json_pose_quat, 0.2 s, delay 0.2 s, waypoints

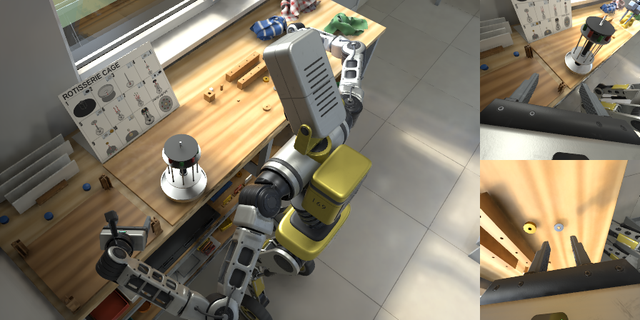R 453 -476 95, 0 31 -95, -100 0 0, 40. L 312 460 252, 53 -62 -57, -76 -65 0, 80. Base. Camera -197 695 1276, 33 -48 -81, -76 -64 7
{"right": {"position": [0.453, -0.476, 0.095], "rotation": [0.110, -0.699, 0.698, 0.110], "gripper": 0.040}, "left": {"position": [0.312, 0.460, 0.252], "rotation": [0.192, 0.804, -0.374, 0.419], "gripper": 0.080}, "base": [0.000, 0.000, 0.000]}

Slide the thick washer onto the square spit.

{"right": {"position": [0.453, -0.465, 0.048], "rotation": [0.109, -0.702, 0.695, 0.112]}, "left": {"rotation": [0.194, 0.804, -0.376, 0.419]}}
